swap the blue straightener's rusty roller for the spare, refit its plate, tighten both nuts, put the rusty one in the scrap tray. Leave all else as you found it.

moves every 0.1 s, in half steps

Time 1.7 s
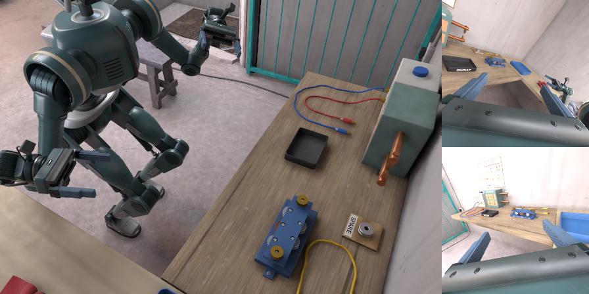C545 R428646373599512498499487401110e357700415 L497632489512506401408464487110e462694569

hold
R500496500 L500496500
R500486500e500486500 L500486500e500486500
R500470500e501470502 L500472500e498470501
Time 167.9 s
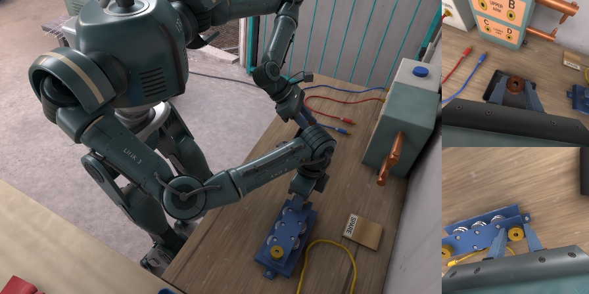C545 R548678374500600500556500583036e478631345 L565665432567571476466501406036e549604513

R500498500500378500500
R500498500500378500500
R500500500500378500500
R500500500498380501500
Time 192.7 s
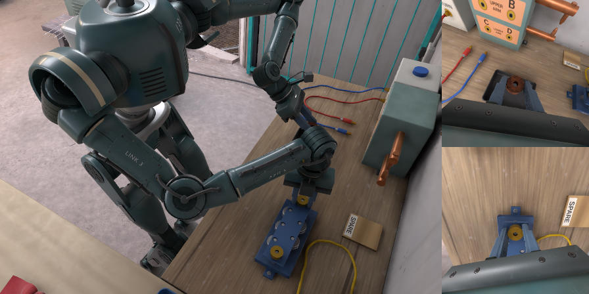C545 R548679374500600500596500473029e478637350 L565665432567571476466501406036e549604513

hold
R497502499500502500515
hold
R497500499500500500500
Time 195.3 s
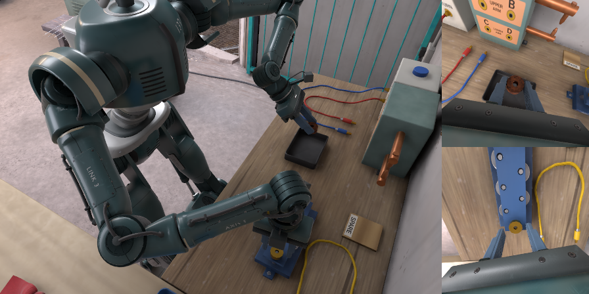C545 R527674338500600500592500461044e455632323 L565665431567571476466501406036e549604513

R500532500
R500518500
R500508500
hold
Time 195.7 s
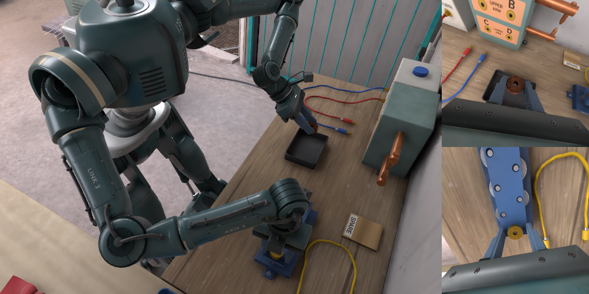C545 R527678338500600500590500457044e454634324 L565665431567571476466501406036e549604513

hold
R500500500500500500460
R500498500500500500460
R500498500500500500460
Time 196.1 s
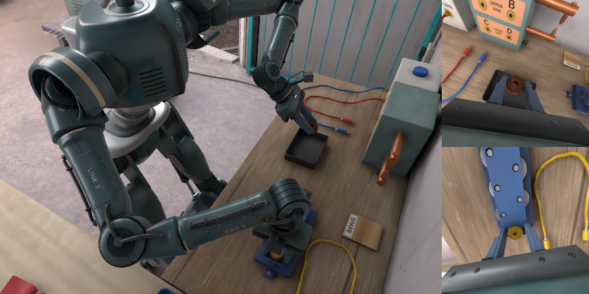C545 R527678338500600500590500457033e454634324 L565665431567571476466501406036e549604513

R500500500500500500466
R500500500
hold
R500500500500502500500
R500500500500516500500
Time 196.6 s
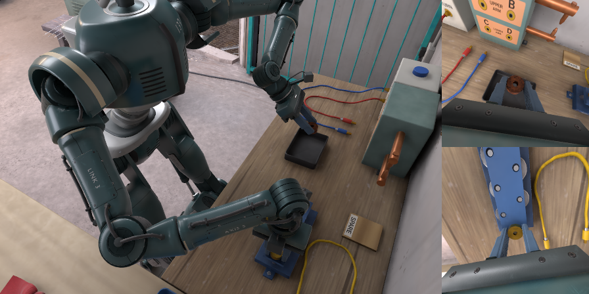C545 R527678338500600500590500457028e454634324 L565665431567571476466501406036e549604513

R500500500500534500500
R500500500500544500500
R500500500500544500500
R500500500499546498500
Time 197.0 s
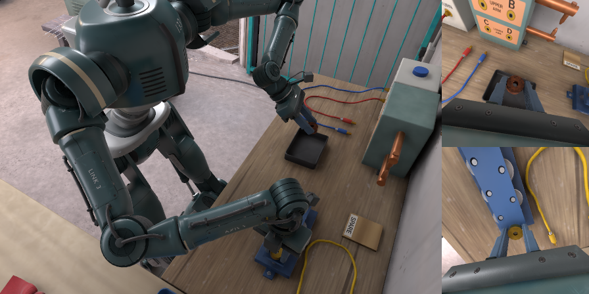C545 R527678339500600500579500439028e455636325 L565665431567571476466501406036e549604513

R500500500500544500500
R500500500500528500500
hold
hold
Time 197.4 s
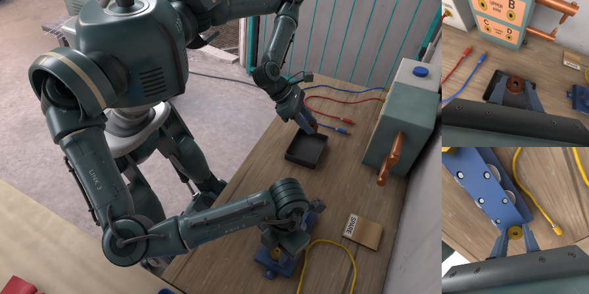C545 R527678339500600500563500422029e455637326 L565665431567571476466501406036e549604513

R500500500500502500515
hold
hold
hold
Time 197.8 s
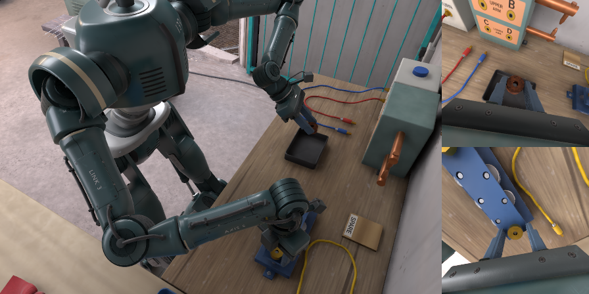C545 R527678338500600500562500422044e455637326 L565665431567571476466501406036e549604513

R500496500 L500504500500498500500
R498470501e503484491 L500526500500486500500
R494442499 L500550500501472502500
R469426490 L498570501500462500500e520542430
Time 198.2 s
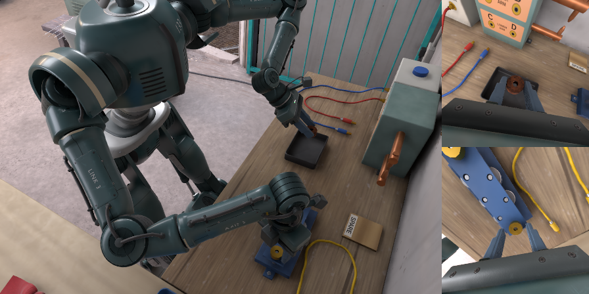C545 R527672339500600500562500422044e455635325 L565670432568571483475501403036e551607508

R440424483e455470460 L498574501500460500500
R416432478e431452443 L498562501499468498500
R409442478500500500500e419438439 L498544501500478500500
R419456481e423436449 L499530503
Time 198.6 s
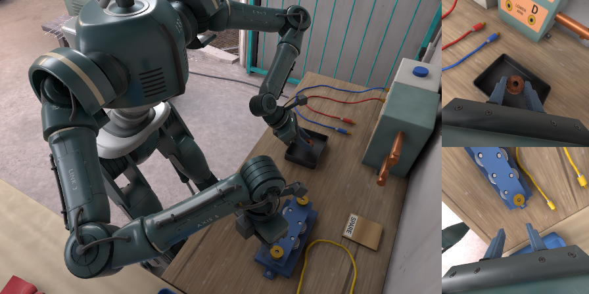C545 R512658335501600499562499422044e443626314 L565683432571571499498500400036e553616496

R439468486e439444464 L500522500
R467484491e466468482 L500512500
R488494496
hold
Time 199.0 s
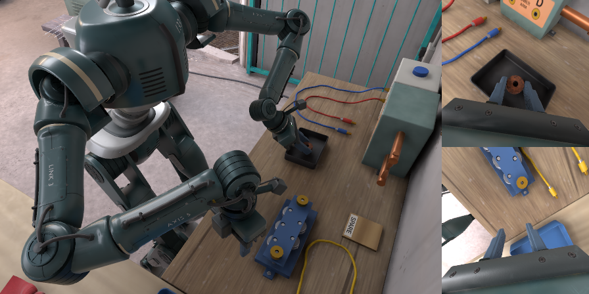C545 R503654333500600499562499422044e434618310 L565686432571571500499500400036e553617495

hold
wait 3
R502502499
hold
L500500500
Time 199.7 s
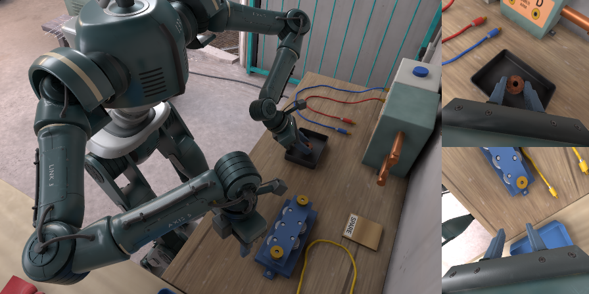C545 R504654332500600500562500422044e435618310 L565686432571571500499500400036e553617495

hold
hold
L500500500500500500513
hold
hold
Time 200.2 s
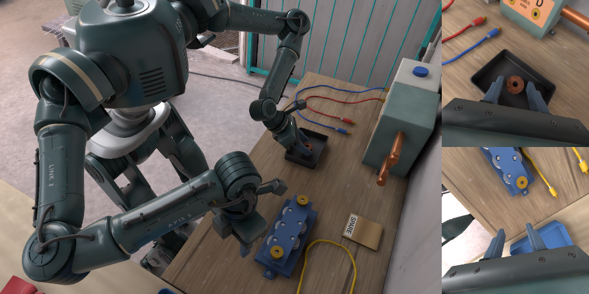C545 R504654332500600500562500422044e435618310 L565686432571571500499500400049e553617495

hold
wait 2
L500484500
L500456500
L500430500
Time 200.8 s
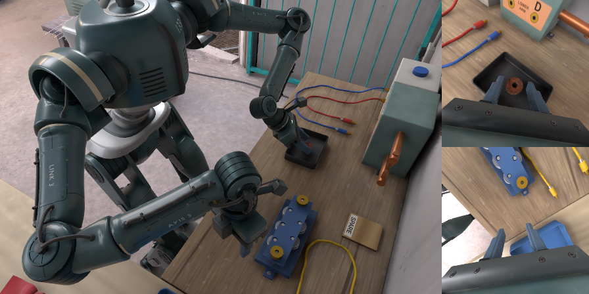C545 R504654332500600500562500422044e435618310 L565682432570571500499500400049e553615496

L502416499
L502416499
L500426500e503462508
L500450500
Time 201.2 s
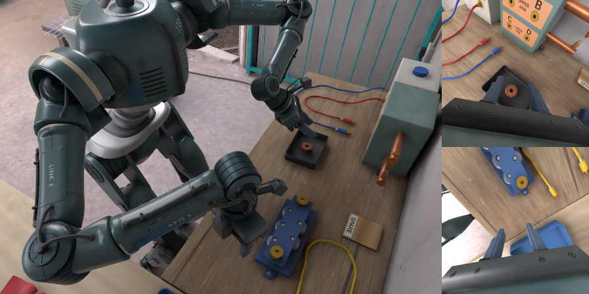C545 R504654332500600500562500422044e435618310 L565666432570571500499500400049e553608499

L500476500
hold
hold
hold
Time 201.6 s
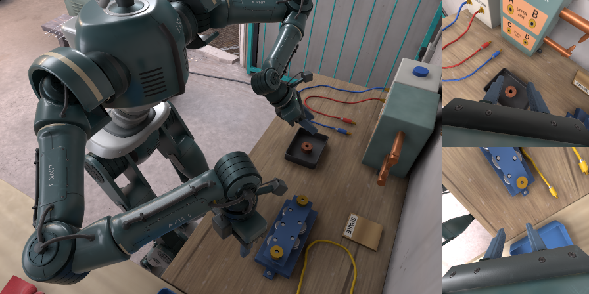C545 R504654332500600500562500422044e435618310 L565663432570571500499500400049e554606500

hold
hold
hold
hold
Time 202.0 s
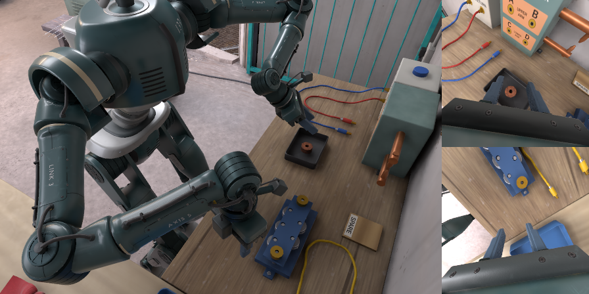C545 R504654332500600500562500422044e434618310 L565663432571571500499500400049e554606500

hold
hold
hold
hold
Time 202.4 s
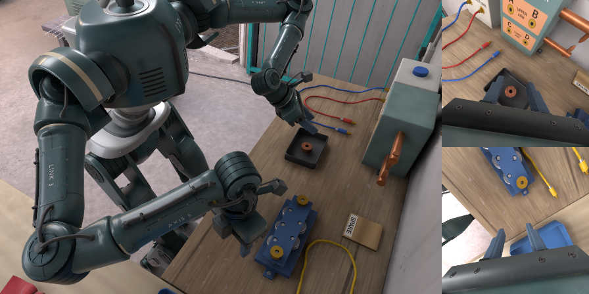C545 R504654332500600500562500422044e434618310 L565663432571571500499500400049e554606500

done
